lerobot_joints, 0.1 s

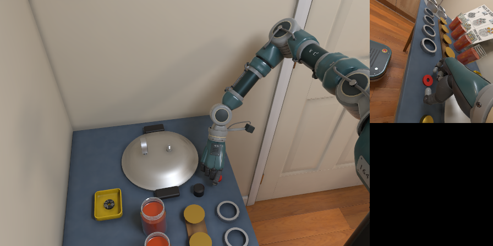R joints 44 85 -86 105 122 -31 -81, 353 -310 14, 1 0 -100, 37 93 1, 31, tips 16 15 110, 16 77 108, 6 44 74, -10 40 66, -22 39 59. Torso joints 772. Base. Camera 584 342 944, -13 -70 -70, -98 18 0
{"j1.pos": 43.6, "j2.pos": 84.5, "j3.pos": -85.8, "j4.pos": 104.8, "j5.pos": 122.4, "j6.pos": -31.2, "j7.pos": -81.5, "grip.pos": 32, "thumb_x.pos": 16.1, "thumb_y.pos": 14.8, "thumb_z.pos": 109.8, "index_x.pos": 16.1, "index_y.pos": 77.5, "index_z.pos": 108.1, "middle_x.pos": 6.2, "middle_y.pos": 43.7, "middle_z.pos": 74.5, "ring_x.pos": -9.6, "ring_y.pos": 39.8, "ring_z.pos": 65.6, "little_x.pos": -21.6, "little_y.pos": 39.4, "little_z.pos": 59.4, "t1.pos": 772.4, "forward.pos": 0.0, "left.pos": 0.0, "turn_left.pos": 0.0}

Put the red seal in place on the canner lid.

{"j1.pos": 42.7, "j2.pos": 83.3, "j3.pos": -86.0, "j4.pos": 103.5, "j5.pos": 123.2, "j6.pos": -30.3, "j7.pos": -82.9, "grip.pos": 30, "thumb_x.pos": 15.5, "thumb_y.pos": 16.0, "thumb_z.pos": 111.0, "index_x.pos": 15.9, "index_y.pos": 75.2, "index_z.pos": 107.1, "middle_x.pos": 6.2, "middle_y.pos": 43.7, "middle_z.pos": 73.9, "ring_x.pos": -9.6, "ring_y.pos": 39.7, "ring_z.pos": 65.6, "little_x.pos": -21.5, "little_y.pos": 39.5, "little_z.pos": 59.5, "t1.pos": 772.4, "forward.pos": 0.0, "left.pos": 0.0, "turn_left.pos": 0.0}
